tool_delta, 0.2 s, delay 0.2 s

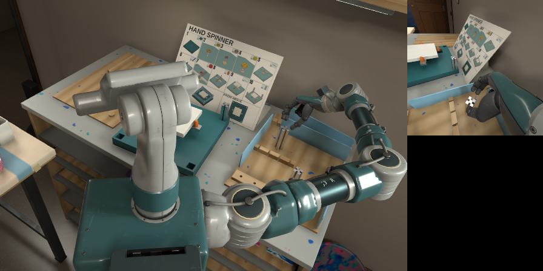R 364 717 861, -45 88 -15, -32 0 95, 35, tips 15 22 125, 24 72 126, 7 72 126, -10 40 66, -21 39 59. Base. Camera 1708, 6 68 73, 100 -9 0

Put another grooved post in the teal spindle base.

R500501508488500521500t500500500i500500500r500500500l500500500 B500500500
